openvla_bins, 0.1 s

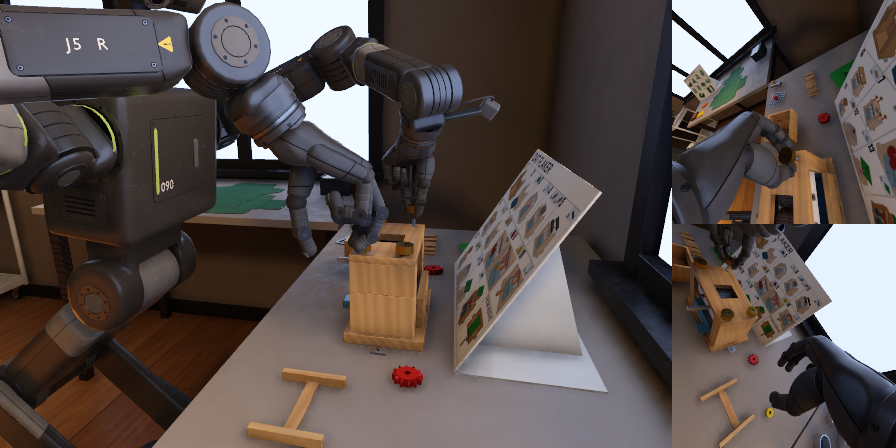R -3 19 498, 2 96 28, 96 -10 27, 40, tips 15 19 124, 24 74 125, 6 74 125, -10 40 66, -21 39 59. L 142 -34 797, 2 96 28, 13 27 -95, 18, tips 15 -28 124, 23 -61 125, 6 -62 125, -10 -43 56, -22 -42 51. Base. Camera 377, -2 -96 -28

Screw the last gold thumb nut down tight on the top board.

128 128 128 128 128 128 105 128 128 128 128 128 128 128 128 128 128 128 128 128 128 128 128 130 129 128 128 128 9 128 128 128 128 128 128 128 128 128 128 128 128 128 128 128 128 128 128
